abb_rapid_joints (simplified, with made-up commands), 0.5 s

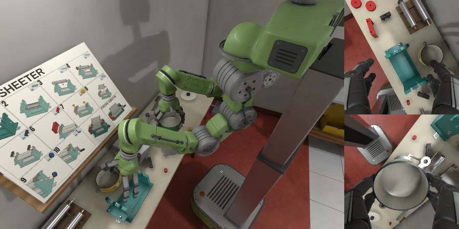R joints -61 20 49 48 110 159 111, 332 253 1017, 0 -1 -100, 51 86 -1, 100, tips 19 -59 148, 18 57 147, -18 57 147, -18 -59 146. L joints 64 -15 51 94 120 141 -134, 251 590 1001, 7 33 -94, 98 -22 0, 121, tips 18 69 147, 18 -69 147, -18 -69 147, -18 69 147. Torso joints 765. Base. Camera -122 684 1679, 51 -50 -70, -72 -70 -2
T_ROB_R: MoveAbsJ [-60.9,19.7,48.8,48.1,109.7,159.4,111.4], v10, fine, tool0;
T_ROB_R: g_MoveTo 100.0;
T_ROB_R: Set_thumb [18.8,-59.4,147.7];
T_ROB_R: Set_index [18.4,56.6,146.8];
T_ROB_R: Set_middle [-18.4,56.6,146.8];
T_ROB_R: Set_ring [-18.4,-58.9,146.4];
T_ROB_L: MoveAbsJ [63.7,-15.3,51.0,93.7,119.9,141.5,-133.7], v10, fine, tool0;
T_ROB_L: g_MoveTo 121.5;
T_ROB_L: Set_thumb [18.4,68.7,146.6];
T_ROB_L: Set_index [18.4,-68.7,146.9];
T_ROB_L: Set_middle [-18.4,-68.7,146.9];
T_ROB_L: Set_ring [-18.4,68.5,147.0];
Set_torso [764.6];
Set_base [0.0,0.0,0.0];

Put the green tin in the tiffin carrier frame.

T_ROB_R: MoveAbsJ [-61.0,18.4,43.6,49.8,120.6,146.2,122.3], v100, fine, tool0;
T_ROB_R: g_MoveTo 85.1;
T_ROB_R: Set_thumb [18.5,-47.0,149.2];
T_ROB_R: Set_index [18.4,33.3,147.3];
T_ROB_R: Set_middle [-18.4,33.4,147.3];
T_ROB_R: Set_ring [-18.4,-32.8,147.1];
T_ROB_L: g_MoveTo 121.1;
T_ROB_L: Set_index [18.4,-69.5,147.0];
T_ROB_L: Set_middle [-18.4,-69.5,147.0];
T_ROB_L: Set_ring [-18.4,68.9,146.9];
